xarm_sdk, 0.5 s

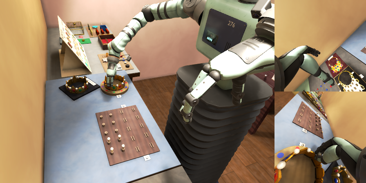R 429 -284 57, 8 4 -100, 54 84 7, 3, tips 12 31 104, 20 45 105, 5 48 105. L 420 372 462, 0 0 -100, -100 0 0, 81, tips 13 10 103, 18 -89 104, 3 -90 105. Base. Camera 615 533 651, -31 -73 -61, -94 34 6
right.set_servo_cartesian([429.4, -283.9, 56.6, 175.8, 2.7, 147.1])
right.set_gripper_position(29)
right.move_thumb(12.4, 31.4, 104.0)
right.move_index(20.3, 45.5, 105.2)
right.move_middle(5.4, 48.0, 105.1)
left.set_servo_cartesian([419.7, 372.2, 462.2, -179.9, 0.0, -90.0])
left.set_gripper_position(850)
left.move_thumb(12.7, 10.3, 103.3)
left.move_index(17.8, -89.0, 104.3)
left.move_middle(3.4, -89.5, 105.3)
base.move(0.0, 0.0, 0.0)

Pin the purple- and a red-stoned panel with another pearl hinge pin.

right.set_servo_cartesian([429.0, -283.5, 54.4, 175.7, 2.7, 147.1])
right.set_gripper_position(284)
right.move_thumb(12.4, 19.7, 104.0)
right.move_index(20.3, 58.9, 105.1)
right.move_middle(5.4, 58.7, 105.1)
left.set_servo_cartesian([419.7, 372.0, 462.2, -180.0, -0.1, -90.0])
base.move(0.1, 0.1, 0.0)
